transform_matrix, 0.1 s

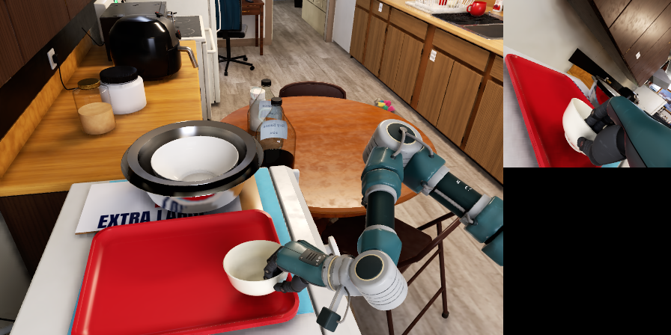R 527 -271 1070, 31 -34 -89, 61 -65 46, 0, tips 17 40 123, 21 57 125, 4 52 126, -13 53 121, -27 62 109. Camera 643 239 1677, -11 -83 -55, -99 14 -1
matrix: 0.734 0.606 0.306 0.527 0.679 -0.652 -0.338 -0.271 -0.005 0.456 -0.890 1.070; gripper: 0.000; thumb: 0.017 0.040 0.123; index: 0.021 0.057 0.125; middle: 0.004 0.052 0.126; ring: -0.013 0.053 0.121; little: -0.027 0.062 0.109

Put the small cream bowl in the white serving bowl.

matrix: 0.734 0.605 0.308 0.526 0.679 -0.650 -0.342 -0.271 -0.007 0.461 -0.887 1.078; thumb: 0.019 0.071 0.106; index: 0.019 0.036 0.115; middle: 0.005 0.040 0.119; ring: -0.012 0.049 0.120; little: -0.027 0.060 0.108
